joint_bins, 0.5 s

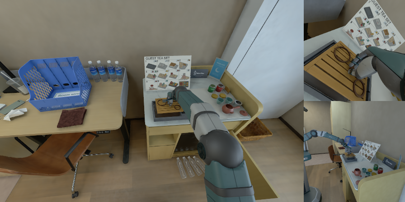R joints -63 52 60 30 -2, 384 699 85, 2 -1 -100, 43 90 0, 5, tips 15 37 124, 24 56 125, 7 57 125. Torso joints 630. Base. Head 60 45. Camera -19 277 692, 35 60 -72, 87 -50 1

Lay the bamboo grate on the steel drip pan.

128 127 131 126 128 0 128 128 128 128 128 128 128 128 128 128 128 128 128 128 128
